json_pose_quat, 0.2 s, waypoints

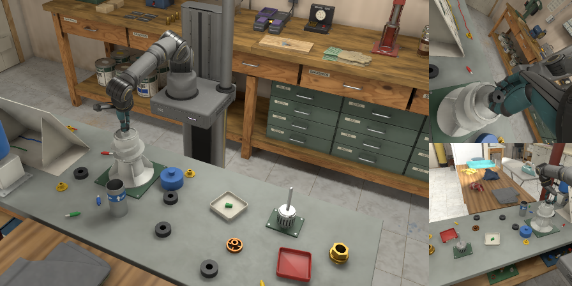R 502 24 227, 8 5 -100, -85 -52 -9, 23, tips 13 23 104, 20 58 105, 5 58 105. Base. Camera 1407 796 1014, -73 -34 -60, -44 90 2
{"arm": {"position": [0.502, 0.024, 0.227], "rotation": [0.038, -0.870, 0.490, -0.022], "gripper": 0.023, "thumb": [0.013, 0.023, 0.104], "index": [0.020, 0.058, 0.105], "middle": [0.005, 0.058, 0.105]}, "base": [0.000, 0.000, 0.000]}

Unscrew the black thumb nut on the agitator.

{"arm": {"position": [0.502, 0.025, 0.227], "rotation": [0.042, -0.972, 0.231, -0.010], "gripper": 0.008, "thumb": [0.014, 0.036, 0.100], "index": [0.019, 0.050, 0.103], "middle": [0.005, 0.051, 0.103]}}
